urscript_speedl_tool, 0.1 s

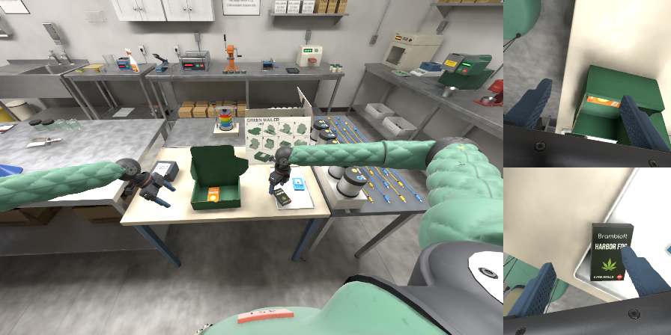R 130 671 548, -7 100 -2, 71 6 70, 78. L -373 632 460, 47 88 4, -8 0 100, 80. Base. Camera 769, 0 69 72, 100 0 0

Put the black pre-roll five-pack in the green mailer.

speedl(in_tool([-0.091, 0.122, 0.051, 0.16, 0.18, 0.80]), a=5) # right
rq_move(65) # right
speedl(in_tool([-0.003, 0.000, 0.001, 0.00, 0.00, 0.00]), a=5) # left
rq_move(69) # left
set_base([0.000, 0.000, 0.00])
